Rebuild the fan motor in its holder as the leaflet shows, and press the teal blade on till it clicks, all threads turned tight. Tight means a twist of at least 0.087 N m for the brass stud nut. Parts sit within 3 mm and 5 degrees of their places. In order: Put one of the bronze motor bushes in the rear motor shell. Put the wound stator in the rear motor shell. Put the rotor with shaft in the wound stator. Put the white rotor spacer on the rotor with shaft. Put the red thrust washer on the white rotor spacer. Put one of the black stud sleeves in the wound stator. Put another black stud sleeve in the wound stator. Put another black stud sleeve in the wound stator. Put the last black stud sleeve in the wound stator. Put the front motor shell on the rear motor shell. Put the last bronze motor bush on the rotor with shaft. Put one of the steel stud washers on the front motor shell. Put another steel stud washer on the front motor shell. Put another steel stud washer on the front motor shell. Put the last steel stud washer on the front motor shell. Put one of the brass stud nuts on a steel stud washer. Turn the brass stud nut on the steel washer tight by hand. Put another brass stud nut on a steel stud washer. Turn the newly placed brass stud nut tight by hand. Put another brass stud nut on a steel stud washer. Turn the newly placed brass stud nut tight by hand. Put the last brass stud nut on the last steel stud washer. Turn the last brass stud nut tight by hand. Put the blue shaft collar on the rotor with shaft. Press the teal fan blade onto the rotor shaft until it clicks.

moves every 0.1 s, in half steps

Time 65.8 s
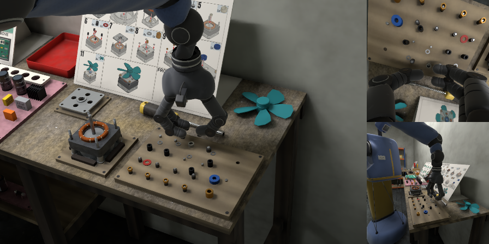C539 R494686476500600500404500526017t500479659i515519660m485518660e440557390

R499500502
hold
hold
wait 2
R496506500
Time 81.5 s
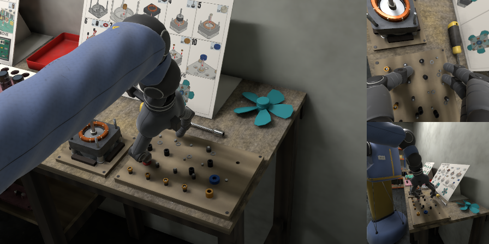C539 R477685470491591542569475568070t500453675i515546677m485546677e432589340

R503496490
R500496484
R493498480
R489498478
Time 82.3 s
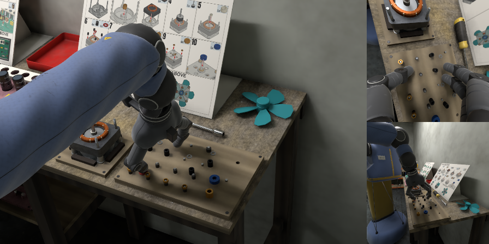C539 R475685461492591542569475568070t500454676i515546677m485546677e427589332

R491498479t500499499
R492498482
R493498487e492498486
R495496493e495496493
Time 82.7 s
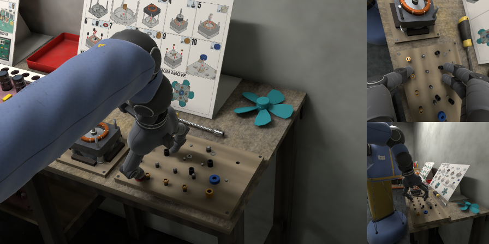C539 R474686457492591542570475567070t500453675i515546677m485546677e425589329

R496496495t500500501
R495498497
R496498498
hold
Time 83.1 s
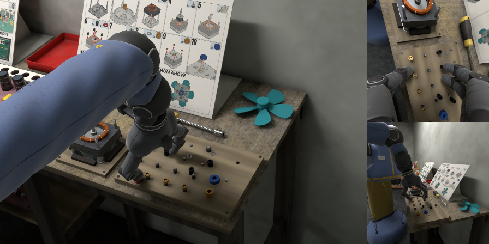C539 R473685456492591542569475568070t500453675i515546677m485546677e424589328

hold
R497494501
R497492501
R497488501
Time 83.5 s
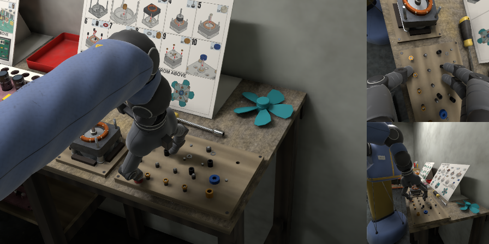C539 R473685455492591542569475568070t500453676i515546677m485546677e424588328

R499488502
R499490502
hold
hold
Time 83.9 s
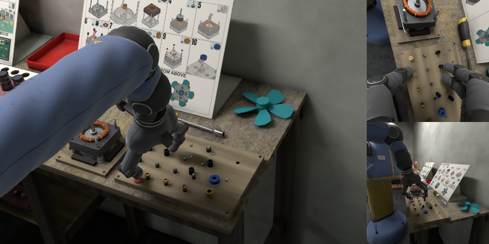C539 R473683455492591542569475568070t500453676i515546677m485546677e424588328

hold
R496482503499502502500
R496468503497498501500t500503495i500496494m500495494
R497470501496476500500t500508489i500488483m500488483
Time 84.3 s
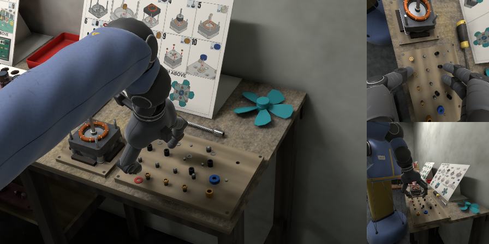C539 R473679455490591540568476570065t500455673i515543673m485542674e424586328

R496480500494452499500t500511484i500488485m500488485e524462547
R496494500492434498500t500511488i500490490m500490490e533452568
R496498500491424495500i500490497m500490497
R493502501492422493500t500504498i500488499m500489499e535446590
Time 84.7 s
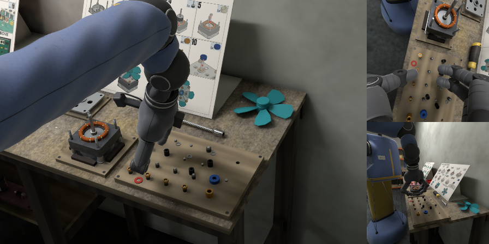C539 R472679454476593527525479594037t500468659i515528660m485528660e430577340

R491502500492420493500t500503500i500495500m500494500
R491500500493422492500t500505500i500495500m500495500
R491502500494422490500t500508500i500497500m500497500
R489502499494420490500t500505500e515448581
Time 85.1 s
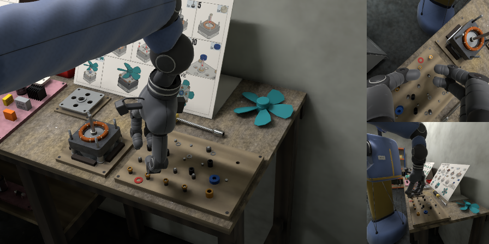C539 R470680453472596508467483593025t500474659i515521660m485521660e435566357

R489502499496420491500t500504500e509446575
R488502500499422490500t500499500e503452561
R489502499501422489500t500501499i500498499m500498499
R489502496503422490500t500502500i500500501m500499500
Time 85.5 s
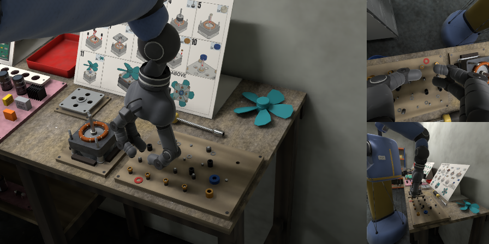C539 R468681452480598493420487559022t500475658i515520660m485520660e435555370

R488502498503422490500t500502499i500499499m500499499
R488502498505422491500t500502500i500501500m500501500e490466518
R488502498507422492500e489468508
R489502496508422493500e487476495
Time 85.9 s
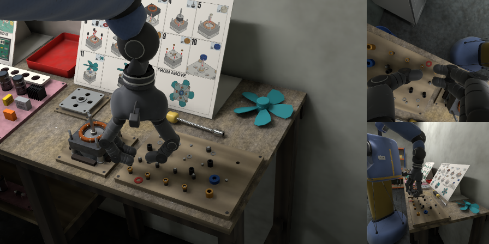C539 R466683451492599489400492503020t500478658i515520660m485520660e433547373

R489502496510422494500e486482483
R489502496511424497500e490498472
R489502496510424499500e497522455
R489504494510428499500
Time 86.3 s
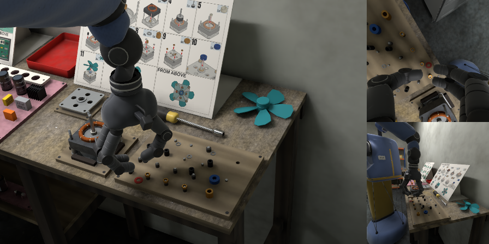C539 R464684450499600494415496448020t500478658i515521660m485521660e431546367

R491504495509434500500
R492500498507446499500
R491500500506456501500
R494502499505466503500
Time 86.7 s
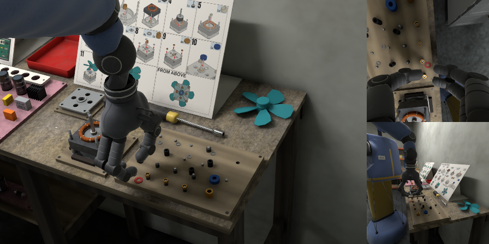C539 R463685450500600499441499419020t500478658i515521660m485521660e429546362

R496504498504476502500
R498506499502486501500
R497508501500492500500
R496506503
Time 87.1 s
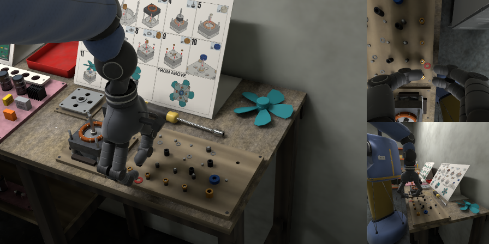C539 R463686449500600500449499414020t500478658i515521660m485521660e429547361

R498504504e507522488
R499502502e508532481
R498502499e507530483
hold
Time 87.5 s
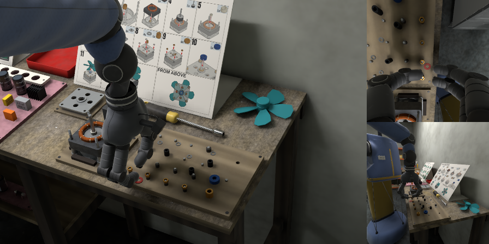C539 R463688449500600500450500414020t500478658i515521660m485521660e430552358

R498498504500500500500
hold
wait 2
R499500502
R498504504
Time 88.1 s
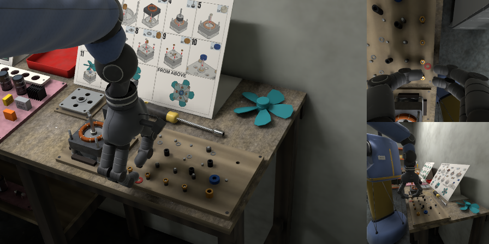C539 R463688449500600500450500414020t500478658i515521660m485521660e430552358

R498508504
R498508504
R498508504
R498508504
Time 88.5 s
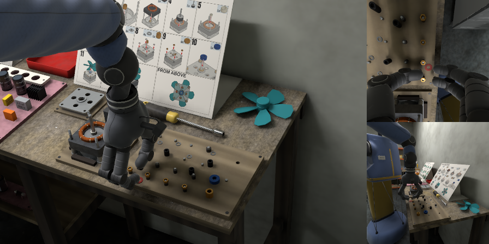C539 R463690450500600500450500414020t500478658i515521660m485521660e431554359

R497508501
R497508501
R497506501
R499504502
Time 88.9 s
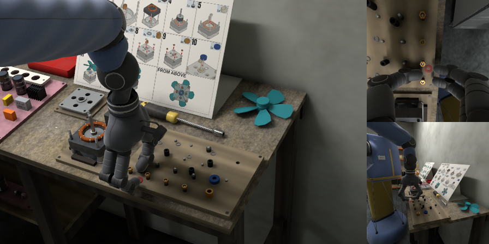C539 R463692450500600500450500414020t500478658i515521660m485521660e432555359

R499504502
R498504504
R496502503
R497500501
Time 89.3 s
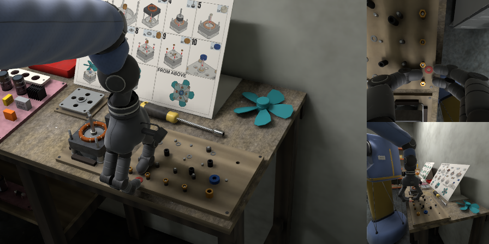C539 R463694450500600500449500414020t500478658i515521660m485521660e432556359

R497502501
hold
R499498502
Rt500500501
hold
R497498501
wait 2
Rt500504500i500496500m500496500
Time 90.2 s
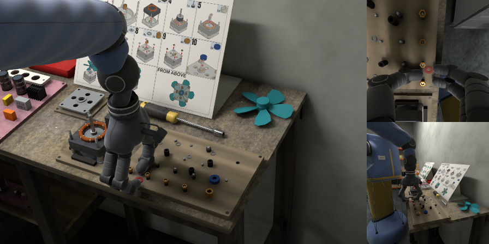C539 R463694450500600500450500414020t500478658i515521660m485521660e432556359

Rt500505500
Ri500496500m500495500
Rt500503500i500495500m500495500
Rt500503500m500495500
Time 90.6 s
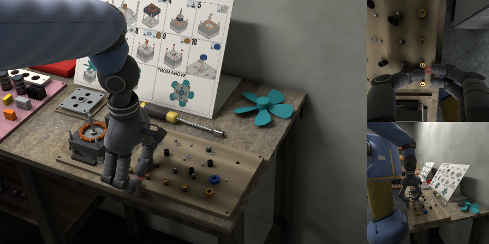C539 R463694450500600500450500414011t500483658i515517660m485516660e432556359

Rt500498500i500500501m500495500
Rt500498500i500501500m500495500
Rm500495500
Ri500501500m500495500
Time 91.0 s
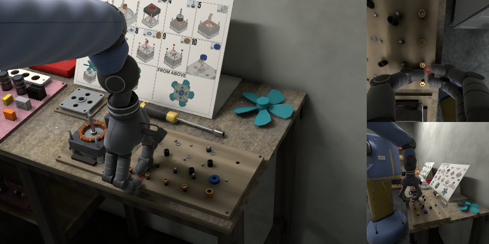C539 R463694450500600500449500414009t500482658i515516660m485510660e432556359

Rt500502500i500498500m500500499
R499496502t500503499i500497499m500501499
R499490502
R499484502t500503499i500497499
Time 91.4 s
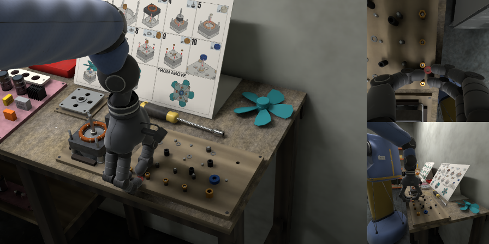C539 R463693450500600500450500414007t500483658i515515660m485509659e432556359

R496478503
R496476503
R499476502m500499500
R499478502
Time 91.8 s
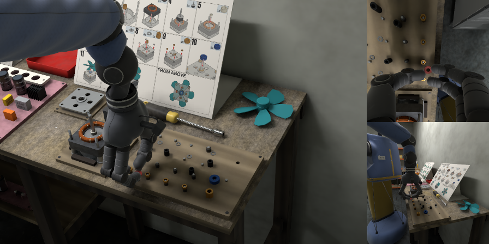C539 R463689450500600500450500414006t500483658i515516661m485509659e431554359

R499482502
R499486502
hold
hold
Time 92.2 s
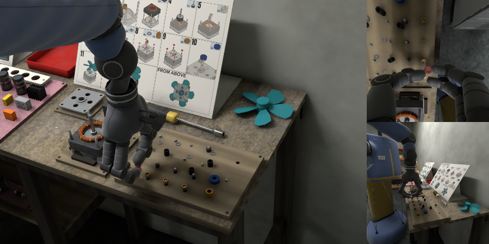C539 R463686450500600500450500414006t500483658i515516661m485508659e430552358

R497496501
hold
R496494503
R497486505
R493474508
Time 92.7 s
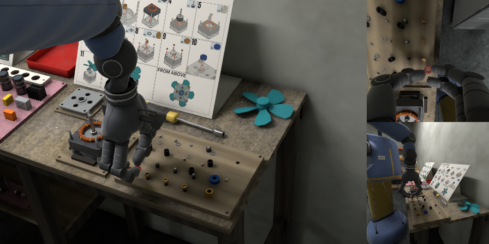C539 R463685450500600500450500414006t500483658i515516661m485508659e430552358

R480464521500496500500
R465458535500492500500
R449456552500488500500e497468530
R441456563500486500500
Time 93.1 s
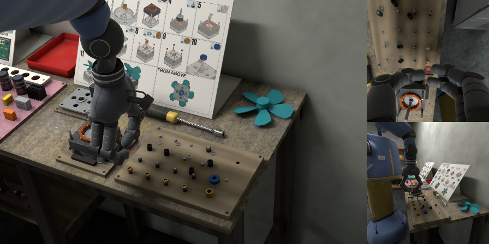C539 R458678455500600500453500412006t500483658i515516661m485508659e429546362

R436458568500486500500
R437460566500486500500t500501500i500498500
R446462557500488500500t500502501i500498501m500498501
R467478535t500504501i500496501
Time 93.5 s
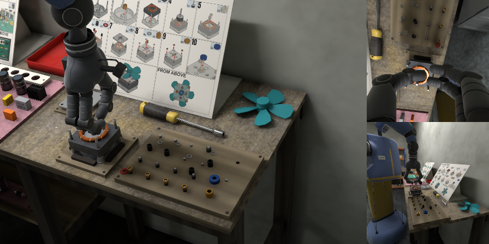C539 R443669470501600500463500407001t500486658i515512660m485508659e428539371

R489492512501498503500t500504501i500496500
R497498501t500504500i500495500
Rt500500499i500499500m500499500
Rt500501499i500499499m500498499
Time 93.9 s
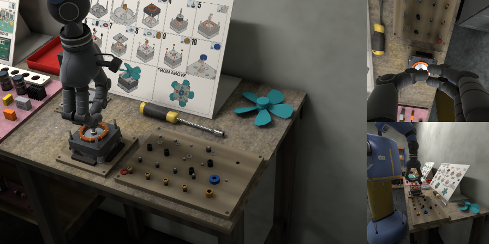C539 R442668471500600500464500407000t500490658i515508660m485506660e428539372

R499496502t500501499i500499499
R503492495500502500500
R510496485500506500500
R521516475500512500500t500497500i500504500m500504500
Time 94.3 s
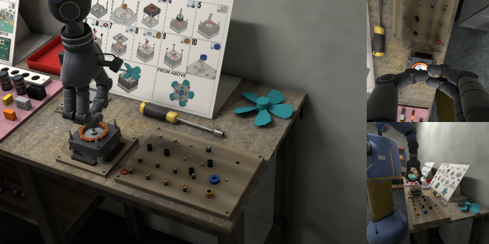C539 R443667470500600500462500407000t500491657i515507659m485505659e428539370

R530536466498516499500t500491502i500510501m500511501
R534546459498518499500t500488501i500513501m500515501
R534550459500518500500
R528548465501516498500e508536477
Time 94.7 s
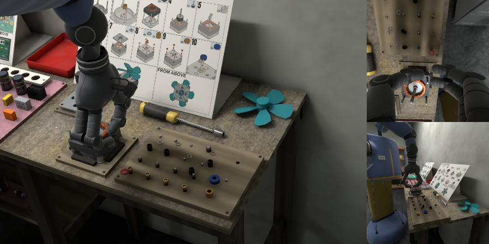C539 R451677461499600500451500413016t500480659i515518660m485518660e430547364

R521540475499512497500
R510532485499508497500
R504526493
R502518496
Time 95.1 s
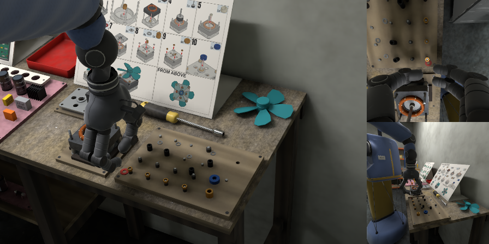C539 R454685457500600500445500416020t500478658i515520660m485521660e431552362

R501512498
R500508500
R499504502
R498502504
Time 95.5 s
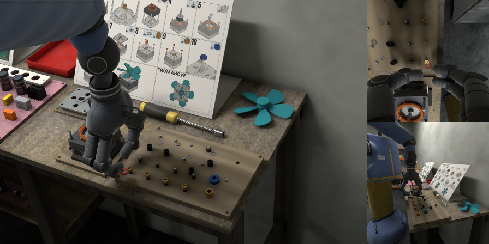C539 R455688457500600500445500416020t500478658i515520660m485521660e432553362

hold
R497500501
R497498501
hold
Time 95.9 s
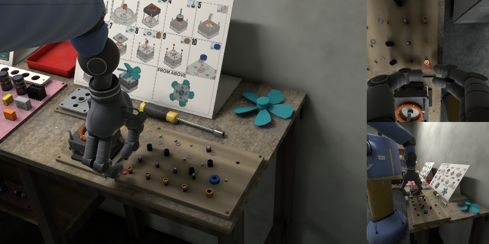C539 R455688457500600500445500416020t500478658i515520660m485521660e432554362

hold
hold
R499498502500502500500
R499502502500508500500
R499508502500510500500
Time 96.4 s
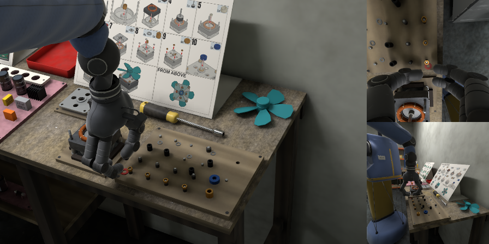C539 R455689457500600500442500418020t500478658i515520660m485521660e432554362

R499510502500506500500
R499508502
R499508502
R497508501
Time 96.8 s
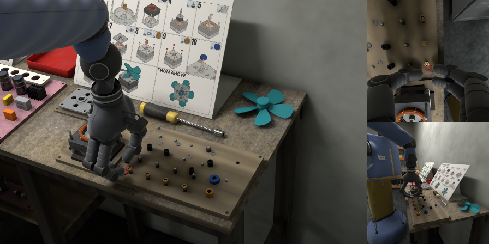C539 R455691457500600500441500419020t500478658i515520660m485521660e433556362

R497508501
R497506501
R496504503
R498504504
